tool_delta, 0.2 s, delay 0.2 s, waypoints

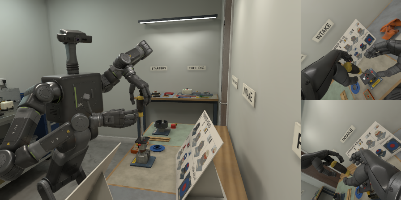R -106 240 926, 51 2 86, 86 -1 -51, 60, tips 15 9 124, 21 85 126, 4 84 125, -12 85 121, -28 87 109. L -59 214 985, 0 100 0, -87 0 49, 55, tips 15 -12 124, 24 -82 125, 6 -82 125, -10 -41 66, -22 -39 60. Base. Camera 1420, -1 20 98, 100 3 0

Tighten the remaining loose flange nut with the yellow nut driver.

R500499500500500500501t500500500i500501500m500501500r500500500l500500500 L499500499500500500479t500487500i500512500m500512500r500500500l500500500 B500500499
